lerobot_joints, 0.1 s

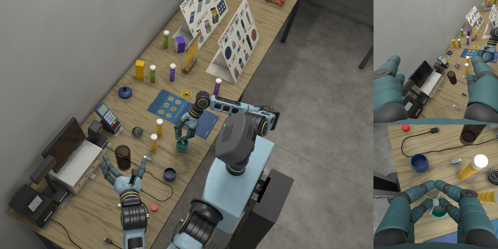R joints -18 47 6 123 76 -78 34, 367 -233 153, 15 56 -82, 96 -26 0, 0, tips 19 -7 130, 19 6 130, -19 13 131, -19 -12 131. L joints 13 66 36 141 -74 67 -104, 378 189 575, 64 -71 -29, -76 -55 -35, 112, tips 19 66 131, 19 -66 131, -19 -66 131, -19 66 131. Torso joints 862. Base. Camera -11 645 1737, 20 -51 -84, -88 -48 7
{"right_j1.pos": -18.1, "right_j2.pos": 47.0, "right_j3.pos": 6.2, "right_j4.pos": 122.8, "right_j5.pos": 76.0, "right_j6.pos": -78.2, "right_j7.pos": 34.1, "right_grip.pos": 0, "right_thumb_x.pos": 18.6, "right_thumb_y.pos": -7.3, "right_thumb_z.pos": 130.3, "right_index_x.pos": 18.6, "right_index_y.pos": 5.9, "right_index_z.pos": 130.4, "right_middle_x.pos": -18.6, "right_middle_y.pos": 12.7, "right_middle_z.pos": 131.3, "right_ring_x.pos": -18.6, "right_ring_y.pos": -12.4, "right_ring_z.pos": 131.1, "left_j1.pos": 13.3, "left_j2.pos": 65.8, "left_j3.pos": 36.3, "left_j4.pos": 141.2, "left_j5.pos": -73.8, "left_j6.pos": 66.8, "left_j7.pos": -103.9, "left_grip.pos": 100, "left_thumb_x.pos": 18.6, "left_thumb_y.pos": 66.1, "left_thumb_z.pos": 131.0, "left_index_x.pos": 18.6, "left_index_y.pos": -66.1, "left_index_z.pos": 131.0, "left_middle_x.pos": -18.6, "left_middle_y.pos": -66.1, "left_middle_z.pos": 131.0, "left_ring_x.pos": -18.6, "left_ring_y.pos": 66.1, "left_ring_z.pos": 131.0, "t1.pos": 861.6, "forward.pos": 0.0, "left.pos": 0.0, "turn_left.pos": 0.0}

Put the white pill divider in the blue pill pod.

{"right_j1.pos": -23.6, "right_j2.pos": 43.4, "right_j3.pos": -0.1, "right_j4.pos": 129.5, "right_j5.pos": 66.6, "right_j6.pos": -73.1, "right_j7.pos": 38.7, "right_grip.pos": 0, "right_thumb_x.pos": 18.6, "right_thumb_y.pos": -5.6, "right_thumb_z.pos": 129.6, "right_index_x.pos": 18.6, "right_index_y.pos": 2.9, "right_index_z.pos": 129.2, "right_middle_x.pos": -18.6, "right_middle_y.pos": 6.8, "right_middle_z.pos": 129.3, "right_ring_x.pos": -18.6, "right_ring_y.pos": -7.0, "right_ring_z.pos": 129.3, "left_j1.pos": 13.3, "left_j2.pos": 65.8, "left_j3.pos": 36.3, "left_j4.pos": 141.2, "left_j5.pos": -73.9, "left_j6.pos": 66.8, "left_j7.pos": -103.9, "left_grip.pos": 100, "left_thumb_x.pos": 18.6, "left_thumb_y.pos": 66.1, "left_thumb_z.pos": 131.0, "left_index_x.pos": 18.6, "left_index_y.pos": -66.2, "left_index_z.pos": 131.0, "left_middle_x.pos": -18.6, "left_middle_y.pos": -66.2, "left_middle_z.pos": 131.0, "left_ring_x.pos": -18.6, "left_ring_y.pos": 66.2, "left_ring_z.pos": 131.0, "t1.pos": 861.6, "forward.pos": 0.1, "left.pos": 0.0, "turn_left.pos": 0.0}
